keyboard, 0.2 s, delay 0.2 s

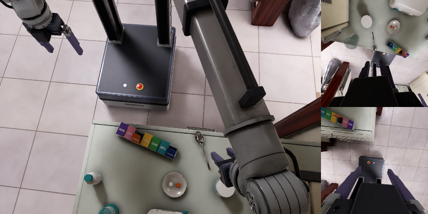R -312 587 379, 0 100 0, -99 0 11, 80. L 122 571 68, -9 93 35, -97 0 -25, 28. Camera 831, -4 95 32, 100 5 0

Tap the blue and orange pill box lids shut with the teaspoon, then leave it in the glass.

R> f20 L> f20
